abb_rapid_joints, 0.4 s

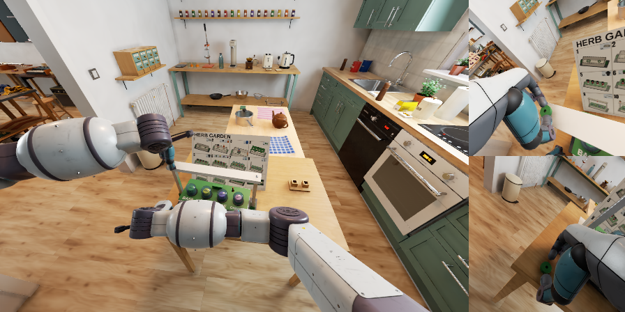R joints 65 -6 -93 91 14 -90 86, 474 360 10, 0 -1 -100, 98 19 -1, 22, tips 24 29 134, 25 88 135, 8 55 93. L joints 87 67 -77 127 45 -97 97, 605 337 259, 0 0 -100, -76 -65 0, 10, tips 24 -36 134, 27 -76 135, 9 -56 78. Torso joints 529. Base. Camera 161 10 713, 75 9 -65, 12 -99 0
T_ROB_R: MoveAbsJ [65.4,-6.3,-92.7,91.1,13.6,-90.3,85.6], vmax, fine, tool0;
T_ROB_R: g_MoveTo 21.7;
T_ROB_R: Set_thumb [23.9,28.9,133.6];
T_ROB_R: Set_index [25.0,87.5,135.4];
T_ROB_R: Set_middle [8.1,54.5,92.7];
T_ROB_L: MoveAbsJ [87.3,67.0,-77.3,127.0,45.1,-96.6,97.2], vmax, fine, tool0;
T_ROB_L: g_MoveTo 9.5;
T_ROB_L: Set_thumb [24.0,-35.8,133.6];
T_ROB_L: Set_index [26.6,-75.5,134.6];
T_ROB_L: Set_middle [8.8,-55.9,78.4];
Set_torso [528.6];
Set_base [0.0,0.0,0.0];

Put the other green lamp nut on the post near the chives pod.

T_ROB_R: MoveAbsJ [64.9,-6.2,-93.3,90.4,13.0,-89.4,85.9], vmax, fine, tool0;
T_ROB_R: g_MoveTo 20.2;
T_ROB_R: Set_thumb [23.8,29.1,133.6];
T_ROB_R: Set_index [25.0,85.5,135.4];
T_ROB_R: Set_middle [8.1,54.5,92.6];
T_ROB_L: MoveAbsJ [87.2,66.9,-77.4,127.0,45.0,-96.6,97.3], vmax, fine, tool0;
T_ROB_L: g_MoveTo 0.0;
T_ROB_L: Set_thumb [25.0,-40.8,131.6];
T_ROB_L: Set_index [27.4,-70.6,132.9];
T_ROB_L: Set_middle [8.8,-55.5,78.7];
Set_base [-0.1,0.0,0.0];
